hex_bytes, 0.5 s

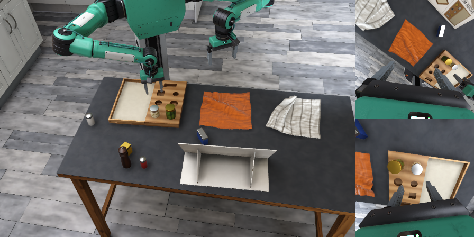R -190 1184 1280, 0 100 -1, -99 0 -17, 61. L 142 1008 1282, 0 100 0, -94 0 -33, 110. Base. Camera 1363, -4 74 67, 100 6 0

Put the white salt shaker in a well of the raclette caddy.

73DDA77F180080080072280080B7FE800800800000800800800
